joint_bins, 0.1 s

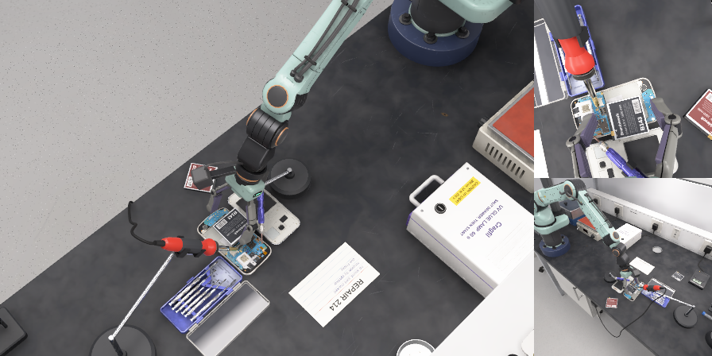R joints -12 63 -11 73 -6 20 13, 560 53 41, 41 0 -91, -1 -100 0, 65. Camera 884 496 1125, -34 -37 -87, -73 68 -1

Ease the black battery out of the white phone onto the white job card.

128 129 128 132 128 123 127 164
